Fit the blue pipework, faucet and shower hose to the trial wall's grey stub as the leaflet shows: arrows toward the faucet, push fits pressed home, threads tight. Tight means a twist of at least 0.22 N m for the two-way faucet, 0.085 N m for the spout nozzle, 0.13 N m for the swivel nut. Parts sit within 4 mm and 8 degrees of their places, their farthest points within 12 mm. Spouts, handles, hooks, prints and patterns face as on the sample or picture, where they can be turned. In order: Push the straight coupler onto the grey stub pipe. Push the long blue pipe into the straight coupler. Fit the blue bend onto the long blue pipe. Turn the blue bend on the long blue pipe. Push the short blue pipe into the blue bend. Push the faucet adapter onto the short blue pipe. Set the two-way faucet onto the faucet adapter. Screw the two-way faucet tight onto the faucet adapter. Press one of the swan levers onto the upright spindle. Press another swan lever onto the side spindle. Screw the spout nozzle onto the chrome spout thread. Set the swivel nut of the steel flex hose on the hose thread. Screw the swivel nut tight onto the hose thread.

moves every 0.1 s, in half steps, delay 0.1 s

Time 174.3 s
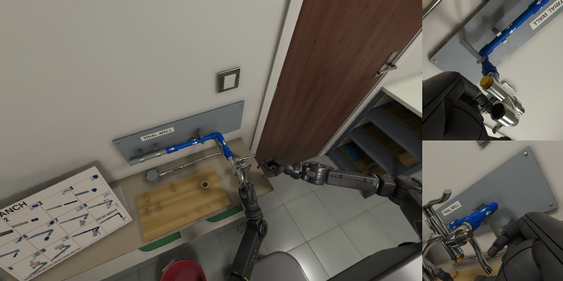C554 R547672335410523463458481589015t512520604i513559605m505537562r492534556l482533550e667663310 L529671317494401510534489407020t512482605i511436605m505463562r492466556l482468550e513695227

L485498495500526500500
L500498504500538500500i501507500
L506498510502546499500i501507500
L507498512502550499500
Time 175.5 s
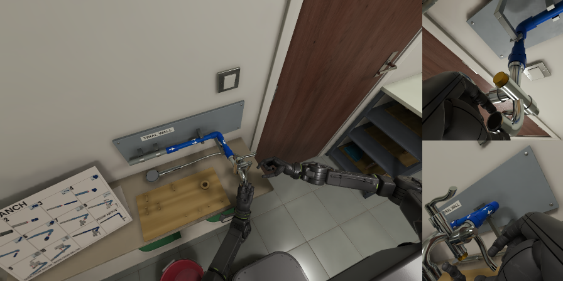C554 R547672335410523463458481589015t512520604i513559605m505537562r492534556l482533550e667663310 L528671321500401511481489402014t512477605i512438605m505463562r492466556l482468550e494687230

Lt504468485i505530488m500500497r500500497l501500498
Lt504467483i505530486
L500498500500498500500t505466483i506531485m500500497r500500498l501500498
L500498500500484500500t504467483i506531485r500500498
L500500500500470500500m500500497r500500498l500500498
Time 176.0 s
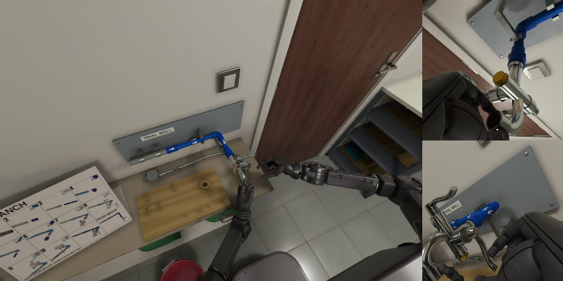C554 R547672334410523463458481589015t512520604i513559605m505537562r492534556l482533550e667663310 L528670320500401511481489402008t513474604i513443605m506463559r492467553l483467548e494687230

L500500500499458498500r500500498l500500498
L500500500499452498500
L500500500499448498500m500500498r500500498l500499498
L499498498498446501500
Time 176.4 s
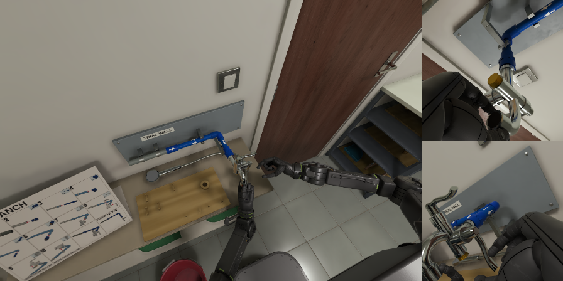C554 R547672334410523463458481589015t512520604i513559605m505537562r492534556l482533550e667663310 L528670321497401511502489401008t513474604i512444604m506463556r492467550l483467545e501690229

L497500499498446501500
L497500499497450499500m500499498r500499499l500499499
L497500499499466498500
L497500499499482498500
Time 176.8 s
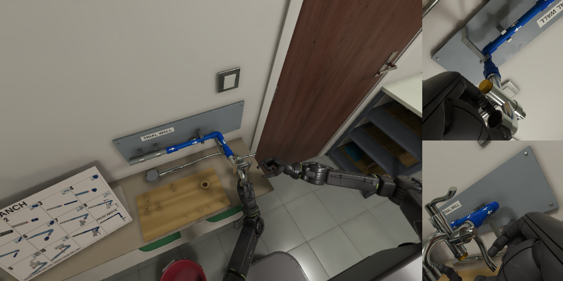C554 R547672335410523463458481589015t512520604i513559605m505537562r492534556l482533550e667663310 L528670321494401510533489406007t517473604i512444604m506463554r492467549l482466544e512694229

Lt497468484r499499499l500499499
hold
hold
Lt497475489i504525490
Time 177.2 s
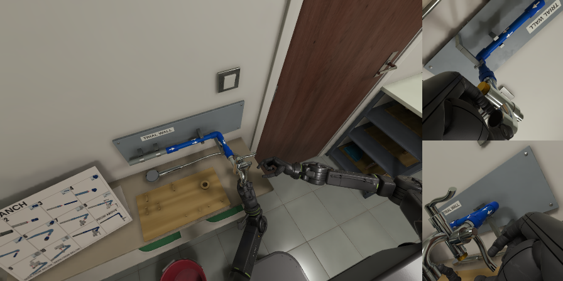C554 R547672335410523463458481589015t512520604i513559605m505537562r492534556l482533550e667663310 L528670321493401510540488409008t519473604i512444604m506462553r491465548l482465543e515695230

Lt498491498i502509498
Lt500501500i499500500
L495500498i497499500
Lt499501500i498498500
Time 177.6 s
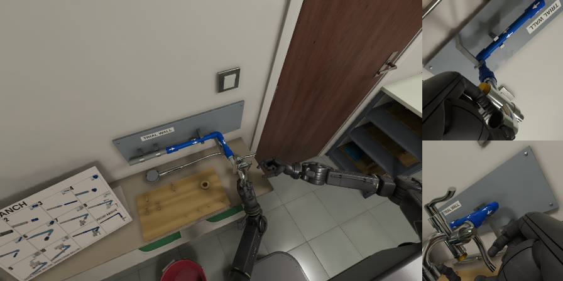C554 R547672335410523463458481589015t512520604i513559605m505537562r492534556l482533550e667663310 L528671321493401510540488409011t519476604i513443605m506462553r491465547l482465543e515695230

L499500498i500497500
Lt500502499i499496499
Li500498500
Lt501501499i500501500
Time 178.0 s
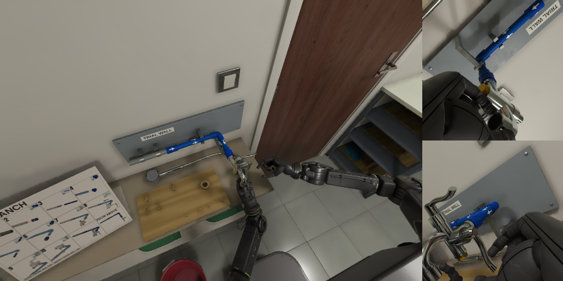C554 R547672335410523463458481589015t512520604i513559605m505537562r492534556l482533550e667663310 L528671321493401510540488409015t518478604i512440604m506462553r491465547l482465543e515695230

Rt500497501i500504501m500499504 Lt499502500m500501502r500500502l500500501
Rt500488502i500514502m499501518 Lt497503501m500501505r500500503l500501503
Rt500478501i503522501m498523537 Lt495503501i500499501r500501503
Rt500475498i506524498m498541538 Lm500500505r500501505l501502504
Rt500481497i505516497m501549523 Lt497501500m500500505l500500503
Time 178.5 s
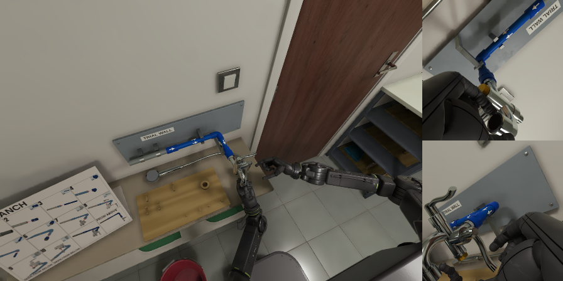C554 R547672335410523463458481589035t512508606i513573607m504539582r492534556l482533550e667663310 L528671321493401510540488409017t516481604i512441605m506463557r491466550l482466545e515695230

Ri505508498m502531506 Lm500500502r500500504
Rm502517499 Lm500500502r500500502l500500501
Lm500500502l500500501
Rt500502501i500495501m500497500
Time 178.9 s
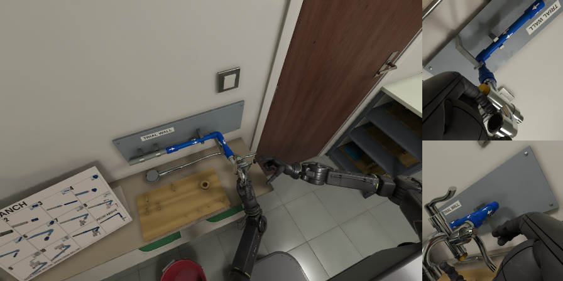C554 R547672335410523463458481589080t512490603i520589604m505586605r492534556l482533550e667663310 L528671321493401510540488409018t513482604i512439606m506463560r491466555l481466548e515695230

R499502496506498498500t500508501i500490501m500489500 L500504496
R499506496509496494500t500511501i500487500m500487500 L500510496l501500501
R497512493519492488500t500511501i500489500m500488500 L500518494496500506500
R496518491525488481500i500489500m500488500 L499522492491498514500t499502500i500498500
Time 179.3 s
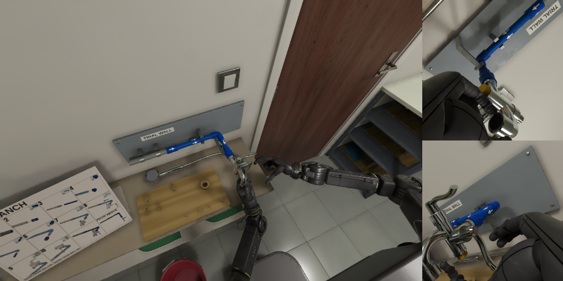C554 R547672334411525462457479588071t512495604i520579605m505579605r492534556l482533550e667662311 L528672321493401510540488409018t513482604i512439606m506464562r491466555l482466549e515695230

R494522490535482475500t500504499i500488500m500488500 L496522489481498527500t499505500i500495500l500501501
R493528488541480473500t500504498i500495500m500495500 L494516490472498537500t500505500
R493530488544478469500t500507499i500495500m500496500 L491510488467498546500
R495532487544478469500t500510500i500498500 L489506489464498549500
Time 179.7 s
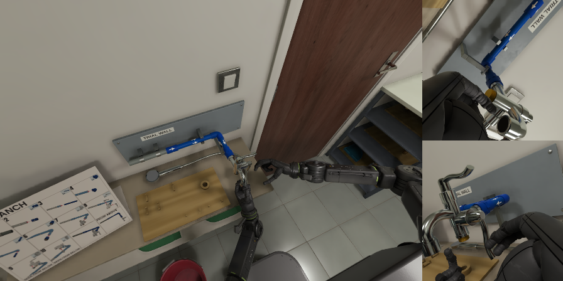C554 R546677333419543461446470578048t512504605i520566605m505566605r492534556l482533550e666654317 L528675320506402520543485411024t512486604i512435606m506463562r491466555l482467550e510694226

R494530490543476468500t500503500i500497500m500497500 L489504489464498551500
R491530493543476468500t501508499i500494499m500494499r500500498l500500499 L490504491463498552500
R489530500540476467500t500503500i500499500m500499500r500500499l501500500 L486502491463500552500
R487532505540476467500t500506500i500498500m500498500 L481498490462502550500
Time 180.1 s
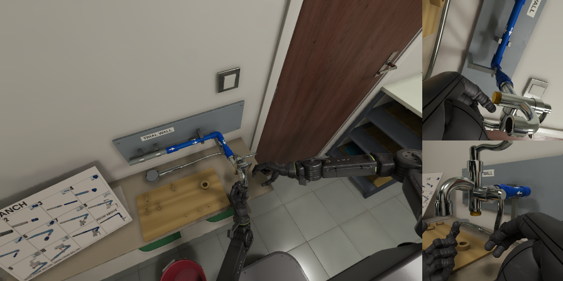C554 R545683331435567465430463560037t512512604i520562605m505562605r492534555l482533550e661642325 L527677319534415541550479416025t513487604i512434606m506463562r491466555l482467550e500691216

R487532510540476465500t500500501i500503500m500503500r500500501l500500501 L478496489462506550500
R487532512540474465500m500502500 L475494491464508549500
R487532512540474465500t500499500 L470494499472512548500
R487532512540476465500 L464492512481518549500
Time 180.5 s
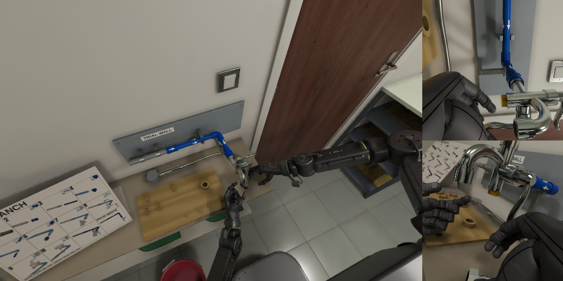C554 R543690333455586476415467540034t513515605i520563605m505563605r492534555l482533550e649627333 L524678318558442557555476420025t513487604i512434606m506463562r491466555l482467550e490684207

R487530510537478468500 L455490529493528548500
R489526511534480471500 L445488541502534549500
R492520507526486479500e426452499 L439488546506538547500
R497512503516490485500 L442488543507536545500
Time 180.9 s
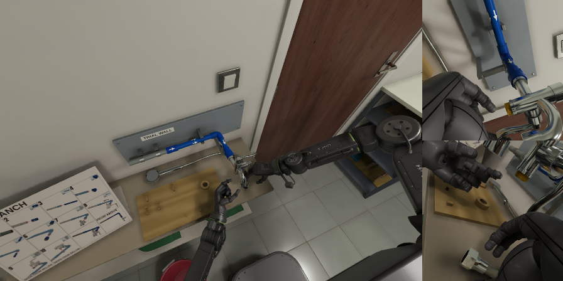C554 R542696336475597492405477521035t513515605i520563605m505563605r492534555l482533550e634614335 L518677322580465550548486413026t513487604i512434606m506463562r491466555l482467550e473670213

R500506500508494493500 L455488533506530536500
L470490523504520526500e475446551
R504500499502500499500 L486494512502512514500
hold
